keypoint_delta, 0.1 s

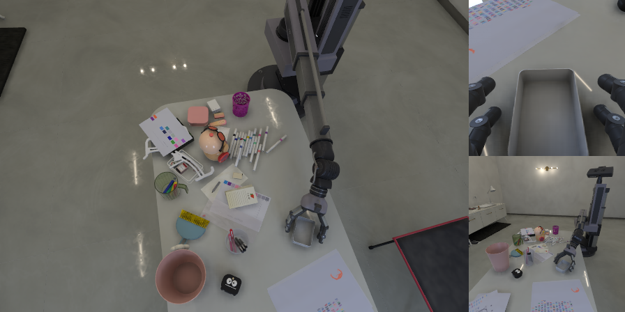R 299 978 184, -25 57 -78, -95 0 31, 106, tips 18 -61 147, 18 61 147, -18 61 147, -18 -61 147. Camera 1009, 4 89 45, 100 -4 0

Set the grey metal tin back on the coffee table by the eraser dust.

R500483500t500500500i500500500m500501500r500500500
